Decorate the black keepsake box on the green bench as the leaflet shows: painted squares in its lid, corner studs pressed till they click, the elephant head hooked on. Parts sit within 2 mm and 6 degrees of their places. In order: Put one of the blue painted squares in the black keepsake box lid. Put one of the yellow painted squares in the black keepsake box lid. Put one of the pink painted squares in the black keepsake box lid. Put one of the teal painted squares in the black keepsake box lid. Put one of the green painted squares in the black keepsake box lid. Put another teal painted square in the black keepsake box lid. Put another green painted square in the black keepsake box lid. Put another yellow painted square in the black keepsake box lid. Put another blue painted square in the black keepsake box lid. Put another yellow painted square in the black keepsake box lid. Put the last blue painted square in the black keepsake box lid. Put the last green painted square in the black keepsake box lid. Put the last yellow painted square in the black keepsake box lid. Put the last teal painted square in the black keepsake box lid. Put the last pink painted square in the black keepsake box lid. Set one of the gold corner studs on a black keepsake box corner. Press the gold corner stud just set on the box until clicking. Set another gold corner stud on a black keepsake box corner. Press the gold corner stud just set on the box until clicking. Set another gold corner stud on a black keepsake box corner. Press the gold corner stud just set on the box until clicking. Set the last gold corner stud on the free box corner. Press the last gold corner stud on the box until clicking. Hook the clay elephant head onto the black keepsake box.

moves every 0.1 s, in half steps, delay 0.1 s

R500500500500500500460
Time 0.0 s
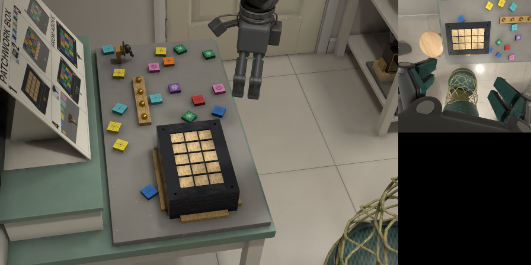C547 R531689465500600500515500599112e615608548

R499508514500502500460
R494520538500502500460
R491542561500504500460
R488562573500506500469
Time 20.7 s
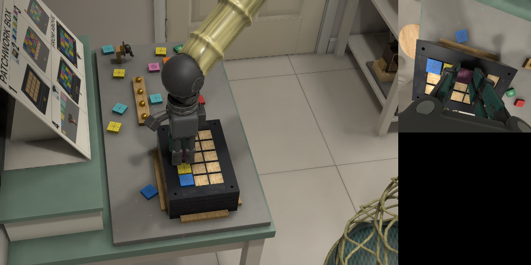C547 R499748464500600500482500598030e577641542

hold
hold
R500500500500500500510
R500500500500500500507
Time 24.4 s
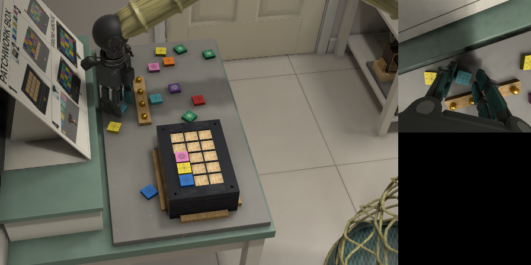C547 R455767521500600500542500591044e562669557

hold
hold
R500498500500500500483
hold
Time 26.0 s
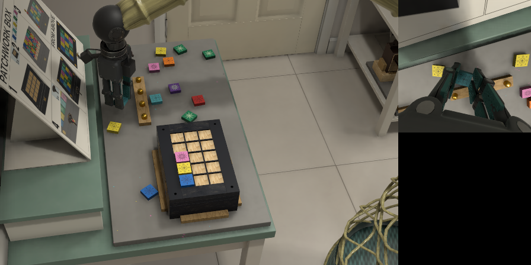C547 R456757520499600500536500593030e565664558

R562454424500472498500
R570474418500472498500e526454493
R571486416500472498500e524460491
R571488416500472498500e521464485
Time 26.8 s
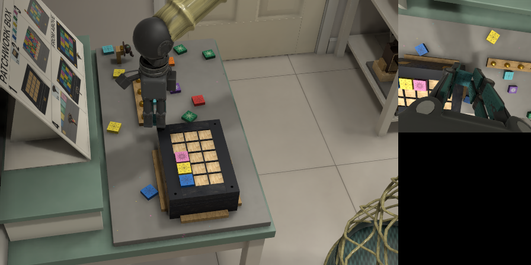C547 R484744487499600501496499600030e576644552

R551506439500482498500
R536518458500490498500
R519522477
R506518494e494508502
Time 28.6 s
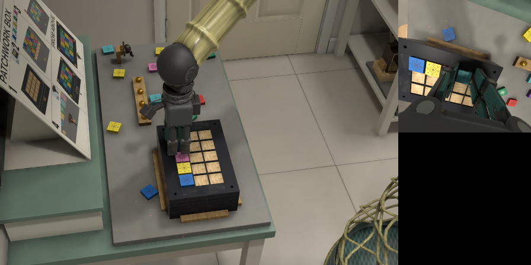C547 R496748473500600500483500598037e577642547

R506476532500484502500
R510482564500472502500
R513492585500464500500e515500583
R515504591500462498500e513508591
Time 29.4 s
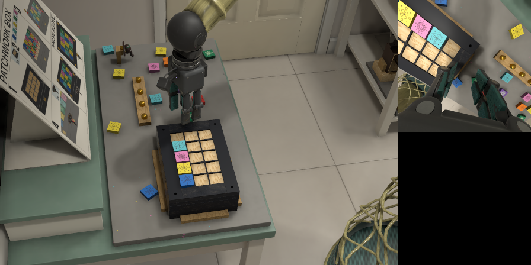C547 R500746499499600499446500584044e583641573

R510552566500462500500
R509568548500464500500
R506568528502474500500e485538527
R503556510502484500500
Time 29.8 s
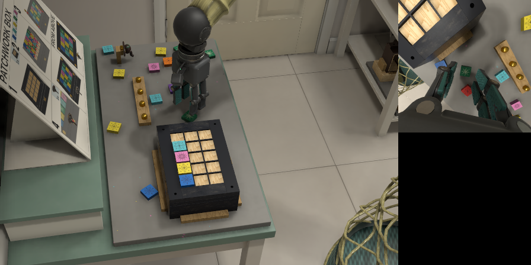C547 R503758515499600499423500564044e584650588

R500532500
R502510498500498500500
hold
hold
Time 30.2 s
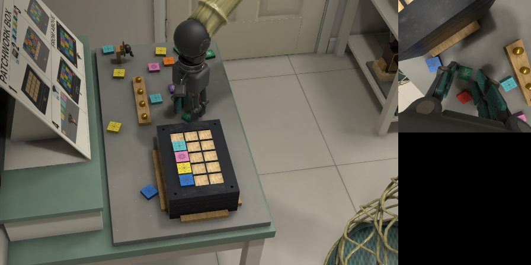C547 R503764515499600500420500560044e582652588

R498510500
R498520500
R500520500
R500512500
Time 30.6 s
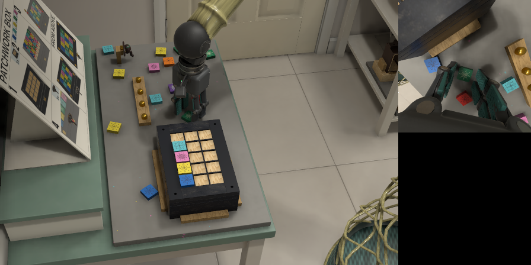C547 R503766515499600500420500560044e582653588

hold
hold
R500500500500500500483
hold
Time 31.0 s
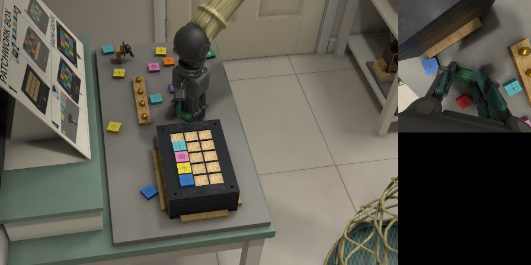C547 R503767515499600500420500560044e581653588

hold
hold
hold
R500500498500500500496
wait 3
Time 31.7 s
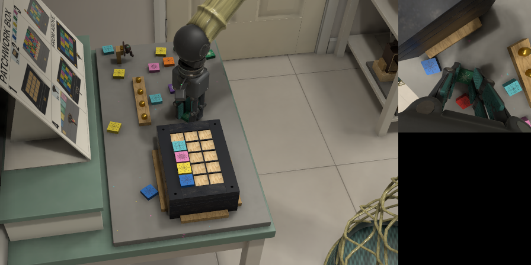C547 R503768515499600500420500560030e581653587

R500488500
R500472500500502500500
R500450496500514500500e516476497
R499436488500528500500e517466489
R497432474500536500500e515462473
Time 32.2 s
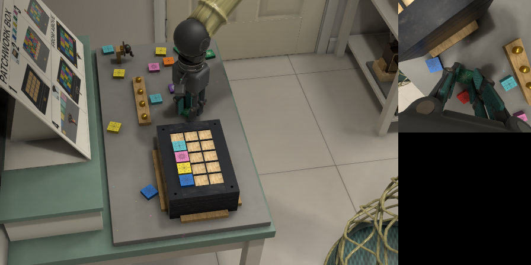C547 R502762515499600500422500563030e583651587

R492436460500538500500e508462460
R489450447500538498500e499470446
R486462437500536498500e492476436
R484474431500536500500e488482433
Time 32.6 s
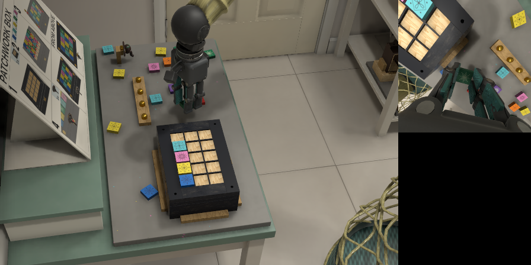C547 R501749507500600500443500582030e585643579

R484480427500536502500e486484431
R486486427500536500500e486488429
R486492427500536500500e486492429
R486502437500528500500e487500441
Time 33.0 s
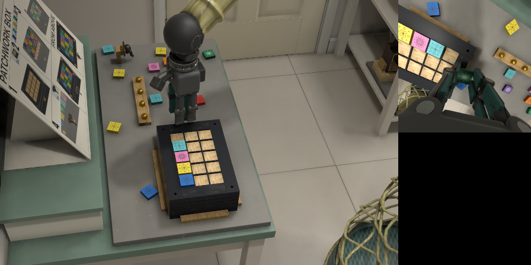C547 R497744490500600500470500595030e581639560

R491512450500520500500e485506455
R495518474e491508476
R498518492
R500512500
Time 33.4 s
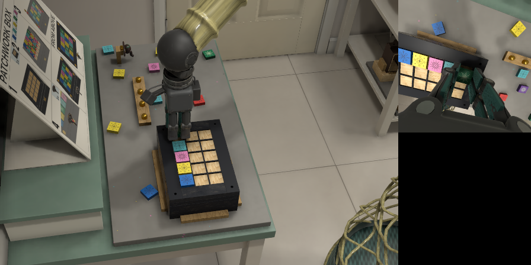C547 R496746481500600500482500598030e579640554

R502508500
hold
R500502500
hold
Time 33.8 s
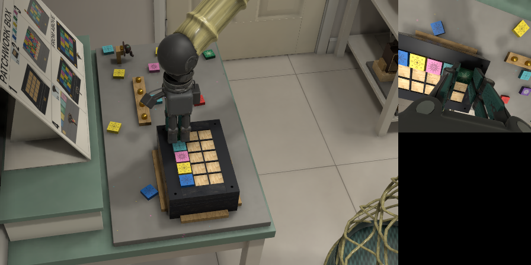C547 R496748481500600500482500598030e578641553

hold
R500500500500500500510
R500500500500500502507
hold
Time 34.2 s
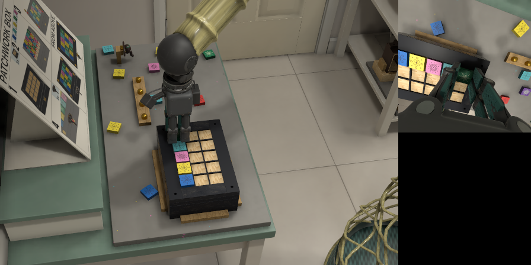C547 R495748481500600500482500598036e578641553

R502498500500500500500
hold
hold
hold
R500488498
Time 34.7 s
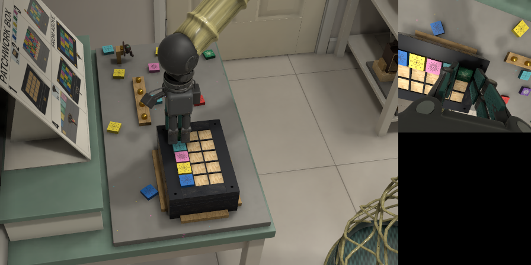C547 R496748481500600500482500598037e579641554

R498478504500500500507
R492480533
R484492563500498500500
R477508587500496500500e501516560
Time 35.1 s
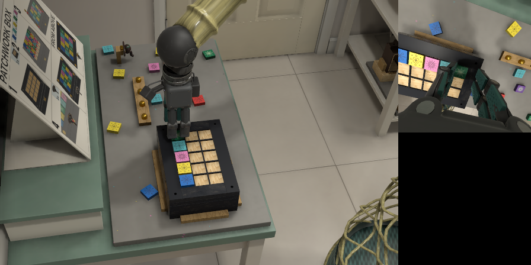C547 R495745486500600500482500598044e580640555

R473520596500496500500
R474526600500496500500
R474528600500494500500
R473528598e499528560
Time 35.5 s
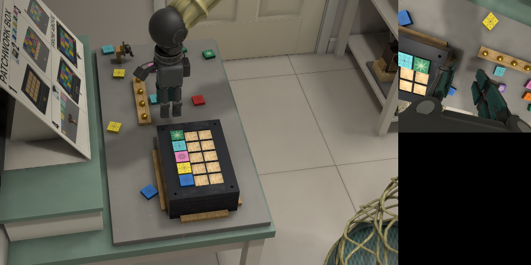C547 R489749506500600500478500598044e580643568

R473528596500496500500e499530558
R477536589500496500500e499530548
R482544575502496500500e496532538
R487546551
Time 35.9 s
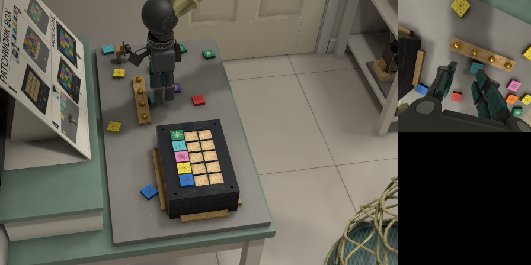C547 R484756526500600499475501597044e580650580

R491544527
R496526508
hold
R502498500
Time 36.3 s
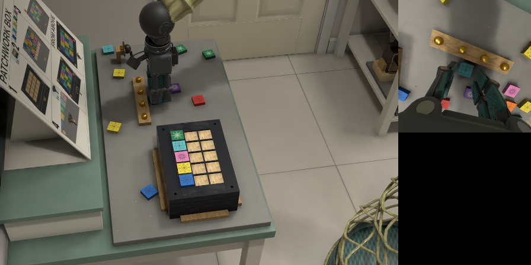C547 R482764532500600500474500597044e578655583

hold
R500502500
R500512498500498500500
R500520498
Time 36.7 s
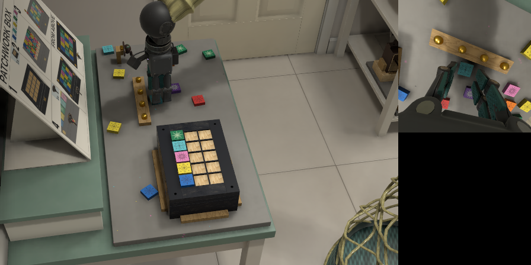C547 R482765532500600500474500597044e578655583

R500520500
R500512500
hold
hold
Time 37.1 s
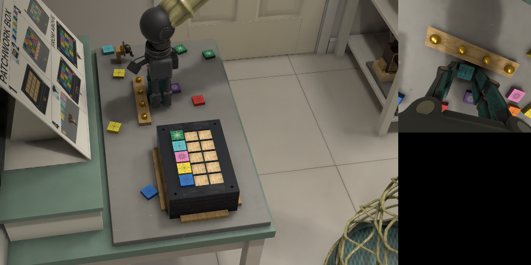C547 R482768532500600500474500596044e577656583

R500498500500500500483
hold
hold
hold
